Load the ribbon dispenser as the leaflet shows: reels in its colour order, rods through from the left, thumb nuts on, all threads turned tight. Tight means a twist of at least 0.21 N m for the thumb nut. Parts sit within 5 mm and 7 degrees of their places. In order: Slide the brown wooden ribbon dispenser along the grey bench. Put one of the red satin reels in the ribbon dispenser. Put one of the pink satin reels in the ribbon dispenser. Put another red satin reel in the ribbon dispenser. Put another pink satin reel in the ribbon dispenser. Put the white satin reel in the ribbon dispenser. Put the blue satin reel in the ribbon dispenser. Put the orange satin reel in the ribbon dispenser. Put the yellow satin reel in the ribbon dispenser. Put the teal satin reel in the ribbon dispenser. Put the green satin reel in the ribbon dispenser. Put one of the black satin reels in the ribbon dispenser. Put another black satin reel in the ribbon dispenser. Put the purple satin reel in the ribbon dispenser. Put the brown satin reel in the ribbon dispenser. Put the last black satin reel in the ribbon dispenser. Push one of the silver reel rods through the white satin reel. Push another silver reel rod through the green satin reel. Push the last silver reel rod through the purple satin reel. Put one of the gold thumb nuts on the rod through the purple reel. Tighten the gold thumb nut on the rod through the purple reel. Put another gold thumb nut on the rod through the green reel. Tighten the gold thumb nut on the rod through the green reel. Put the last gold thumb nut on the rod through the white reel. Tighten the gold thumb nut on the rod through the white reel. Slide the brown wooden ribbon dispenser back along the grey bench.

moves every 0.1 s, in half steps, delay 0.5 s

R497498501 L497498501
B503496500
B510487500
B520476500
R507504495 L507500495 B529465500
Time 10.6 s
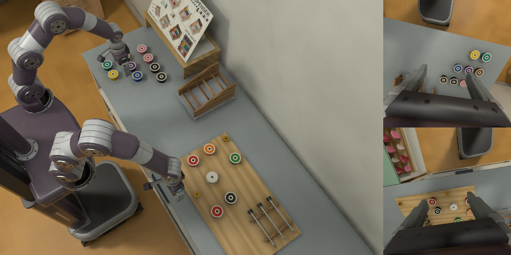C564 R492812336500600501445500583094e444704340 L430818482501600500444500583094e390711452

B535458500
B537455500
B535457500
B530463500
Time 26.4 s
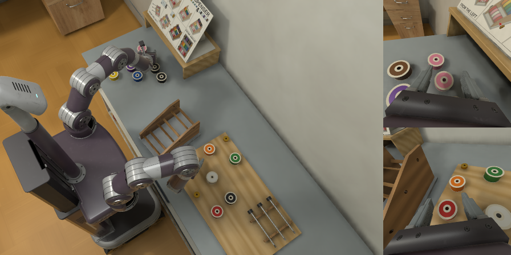C564 R515870390536557574590500456069e503768348 L449869545495557582600500507068e428780464

R493544500500500500500 L496534502
R496542500 L497536501
R498532499 L498534499
R499516497 L499526497
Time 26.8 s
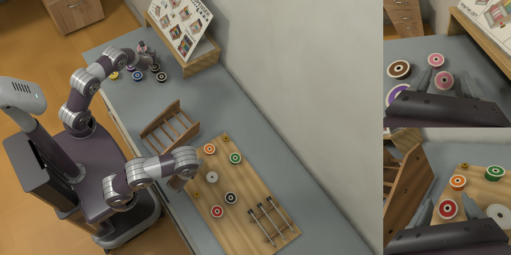C564 R515871390536557574590500456069e503769349 L449870546495557582600500506068e428781464

L499518497
L498508499
hold
R498500499 L498498499
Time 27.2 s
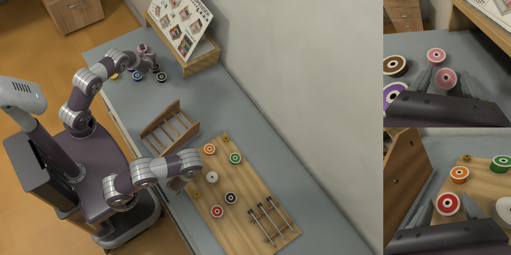C564 R514880391536557574590500456069e507778350 L449877546495558582600500507068e428787466

hold
R498498499500500500477
hold
hold
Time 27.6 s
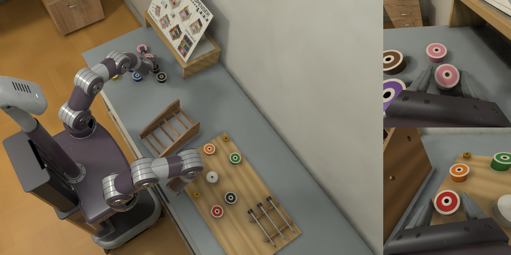C564 R514881390536557574590500456069e508781351 L449881546495557582600500507068e429791467

hold
hold
R498488499
R498474499501498498500
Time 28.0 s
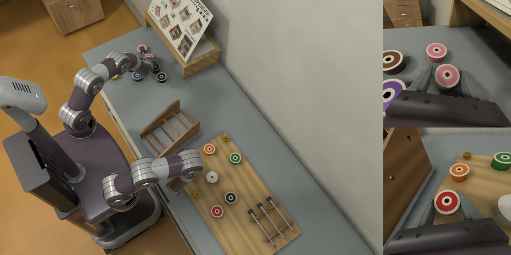C564 R514881390536557573590500456055e508781351 L449881546495557582600500506068e429791467

R495456501499490490500
R489442503498478480500
R479432509497460466500
R472430512497444450500
R469432514495436440500
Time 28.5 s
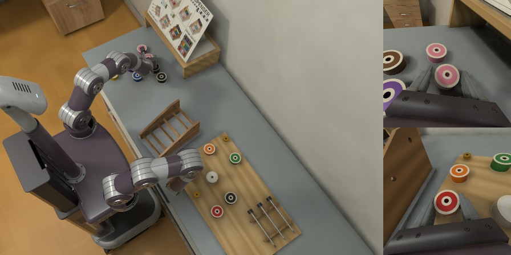C564 R514880390536557574590500456055e507780351 L449881546495557582600500506068e429791467

R465434517496434435500
R461438519496432431500
R460442521497432429500
R459450523497434429500
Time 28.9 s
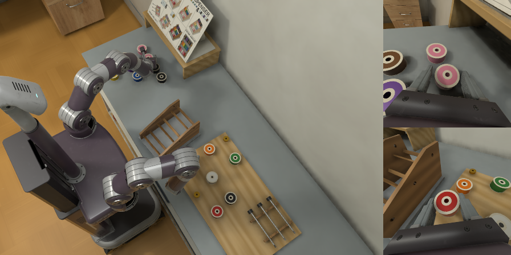C564 R511868392531553579595482475055e503770348 L449881546495557582600500507068e429791467

R459458527497434429500
R456468532497432429500
R452478535500432428500
R450490536501432429500
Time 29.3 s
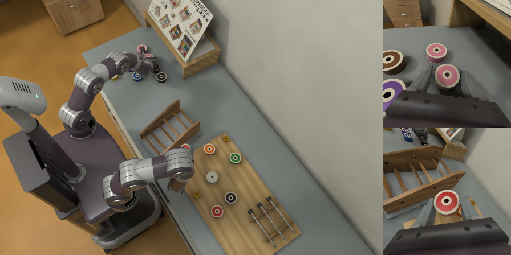C564 R503855395514544588577439519055e498761343 L449881546495557582600500507068e429791467

R450500536503434430500
R448508535502434432500
R446514534502434432500e482494543 Le498502499
R446516529503434430500
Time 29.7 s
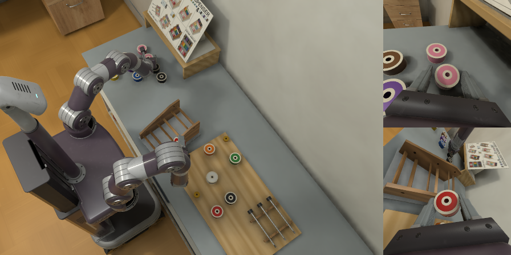C564 R494847401494544590522413544055e491754345 L449881546495557582600500507068e429791467

R447518525505434431500
R448518523504432433500
R447518520502432432500
R450518519502430432500
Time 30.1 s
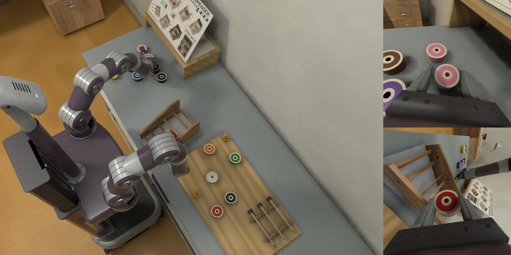C564 R483848409475549583457417536055e486752352 L449881546495557582600500507068e429791467

R451516518503430435500
R454514515503432439500
R456514512501436445500
R467510509501450459500
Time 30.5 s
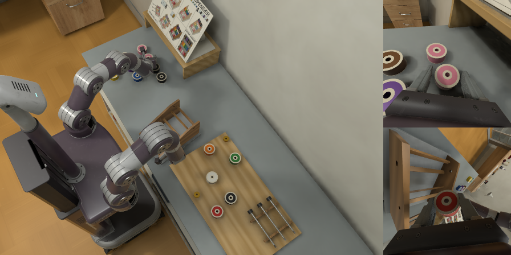C564 R472852414465561571413451500055e479750360 L449881546495557582600500507068e429791467

R478506506502466473500
R490500501501484487500
hold
R499498497500500500500
